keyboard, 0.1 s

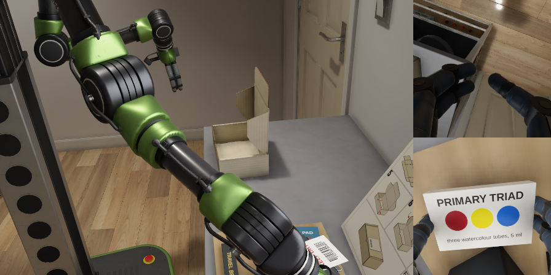R 102 591 384, -2 100 -8, -99 -1 14, 106, tips 0 -62 146, 12 61 147, -12 61 147. L -154 492 1326, 16 98 -13, -23 17 96, 14, tips 0 16 146, 12 -15 147, -12 -16 147. Base. Camera 1423, -4 47 88, 100 9 0

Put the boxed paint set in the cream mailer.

R> a3 r10 k1 q4 j1 x15 L> x1
